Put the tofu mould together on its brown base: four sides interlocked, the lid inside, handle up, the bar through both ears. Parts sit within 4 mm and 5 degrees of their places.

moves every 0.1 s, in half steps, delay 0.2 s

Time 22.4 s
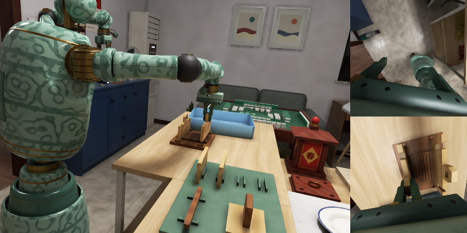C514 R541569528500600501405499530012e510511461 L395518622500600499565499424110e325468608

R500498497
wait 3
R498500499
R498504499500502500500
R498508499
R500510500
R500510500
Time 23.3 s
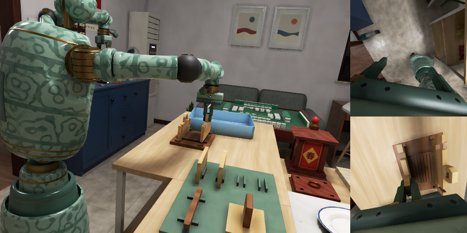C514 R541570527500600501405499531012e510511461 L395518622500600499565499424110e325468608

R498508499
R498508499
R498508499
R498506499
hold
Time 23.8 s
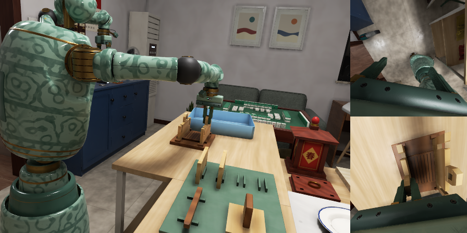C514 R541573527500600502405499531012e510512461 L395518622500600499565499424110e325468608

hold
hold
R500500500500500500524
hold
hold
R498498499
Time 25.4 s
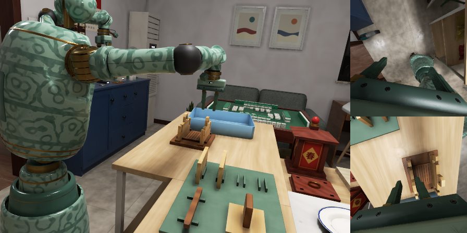C514 R538553511501600502405500530036e508503444 L395518621500600499565499424110e325468608

R485516396499498502500
R485520396
R485524396
R486528399500498500500
R486532402
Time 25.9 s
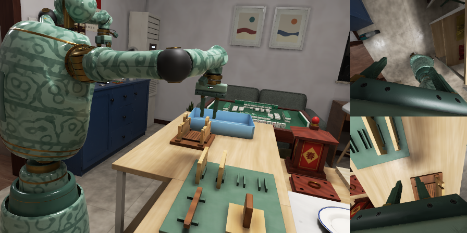C514 R535555482500600502404500528036e498507419 L395518621500600499565499424110e325468608

R486536402
R488538406
R488538412
R490538431499498502500e455524467
R494538458
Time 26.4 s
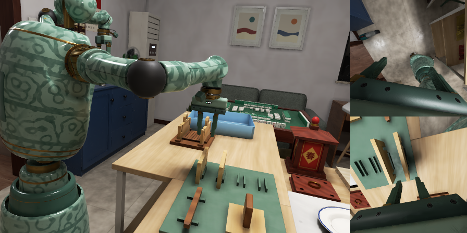C514 R531566453501600502404500527036e480517397 L395518621500600499565499424110e325468608

R500528482
R500512494
hold
hold
hold
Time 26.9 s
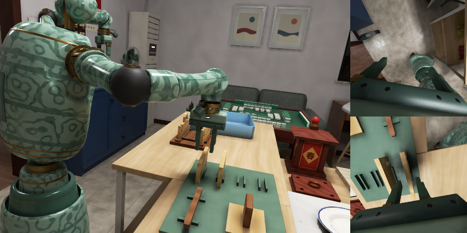C514 R530573445500600502404500527036e476519395 L395518621500600499565499424110e325469608

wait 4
R499510502
R499524502
R500532500
R500534500
R500530500
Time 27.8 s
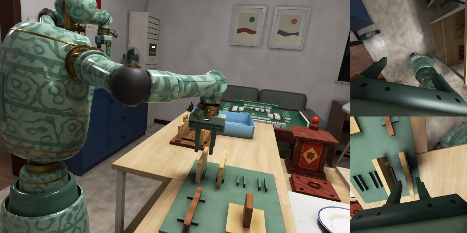C514 R530576445500600502404500527036e476519395 L395518621500600499565499424110e325469608

R498524499
R498514499501500498500
hold
hold
R499498502500500500464
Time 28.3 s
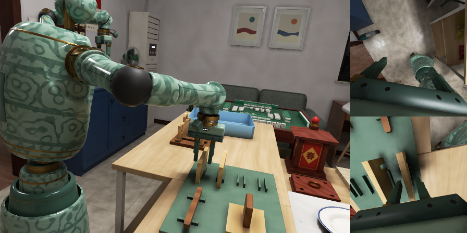C514 R530583445500600502404500527036e477519395 L395518621500600499565499424110e325469608

hold
hold
hold
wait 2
R500476500
R499454507
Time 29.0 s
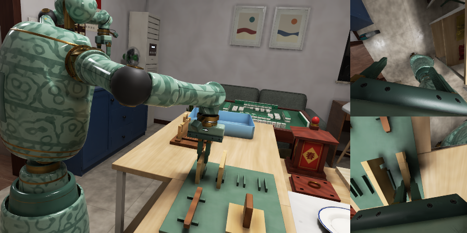C514 R530583446501600502404500527011e477519395 L395518621500600499565499424110e325469608

R498442530500496500500
R501438555500492500500
R503442571500482500500
R504450576500470500500
R502458572500466500500
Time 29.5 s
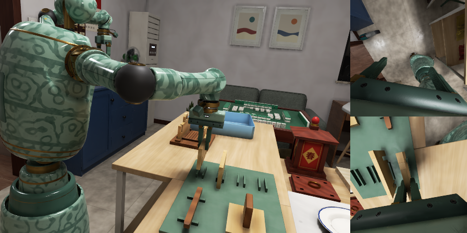C514 R530570454501600502403500522011e482516400 L395518621500600499565499424110e325469608

R502464569500466500500e543476542
R502466569500464500500e539472543
R502468569502464501500e537472546
R502470569502466501500e535474548
R502472569500466500500e533470551
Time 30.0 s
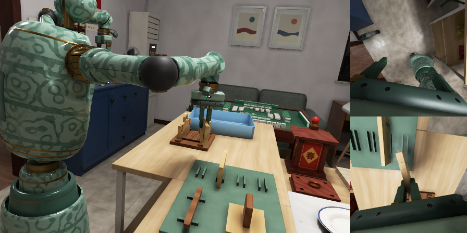C514 R530559474500600502401500489011e494510412 L395518621500600499565499424110e325468608

R502472569501464498500
R503472571501464498500
R503476571500464500500
R502478572500466500500
R502478572501466498500
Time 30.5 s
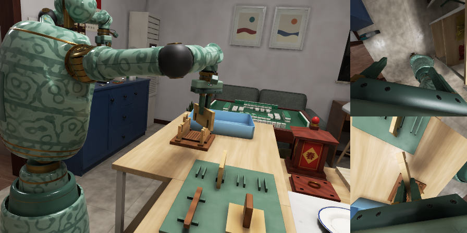C514 R531552491500600502408501460011e501503424 L395518621500600499565499424110e325468608

R502480572501464498500
R502484572502464501500
R504486574502466501500
R502488575501466498500
R501490574501464498500
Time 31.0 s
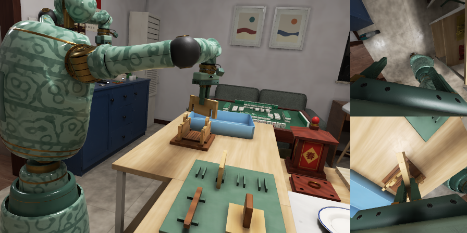C514 R532547513499600502429500429011e507497447 L395518621500600499565499424110e325468608

R501496574501464498500
R502502575501466498500
R504516579500468500500
R504528579500470500500
R503544562501478498500
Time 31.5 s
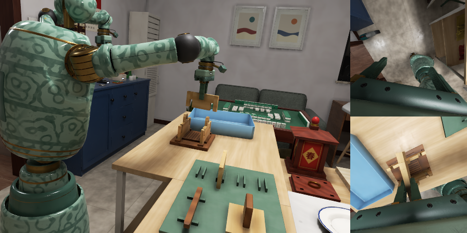C514 R533546532499600502454501411011e507495464 L395518621500600499565499424110e325468608

R499554541501490498500
R500552518501496498500
R500542506
R500522500
R498506499
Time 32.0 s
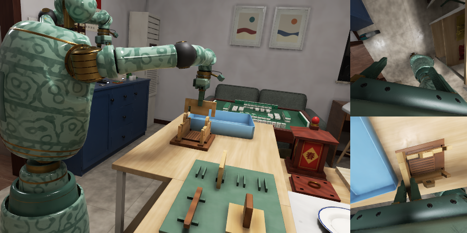C514 R533559547499600502470501405011e506502479 L395518622500600499565499424110e325468608

hold
hold
R501502498500502500500
R501508498
R498514499
R498518499
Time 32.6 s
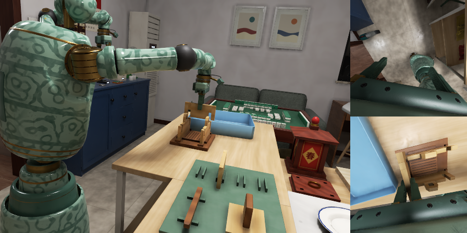C514 R533561547499600502469501405011e506503479 L395518622500600499565499424110e325468608

R498520499
R500522500
R500524500
R498526499
R498524499
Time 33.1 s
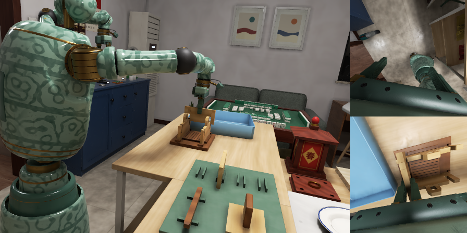C514 R534567547499600502469501405011e507506479 L395518622500600499565499424110e325468608

R498522499
R498522499
R500522500
R500524500
R500524500
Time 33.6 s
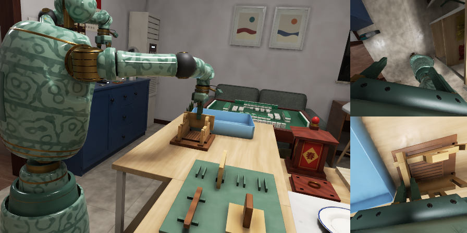C514 R533574547499600502469501405011e507510480 L395518622500600499565499424110e325468608

R501524498
R498518499
R498510499
hold
hold
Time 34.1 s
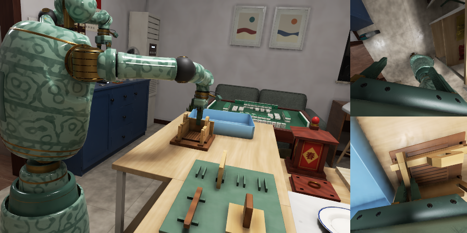C514 R533581547499600502469501405011e507514480 L395518622500600499565499424110e325468608

hold
R498498499500500500525
hold
hold
R500500500
R500484500
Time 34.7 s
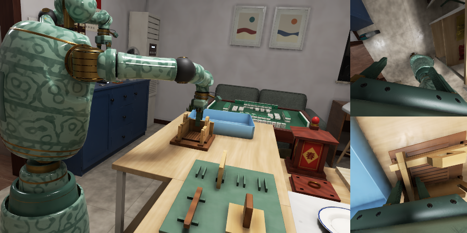C514 R534581547499600502469501405036e507514480 L395518622500600499565499424110e325468608

R498456499
R500430484500504500500
R505416463500510500500
R506422443500518500500
R506442427500528500500
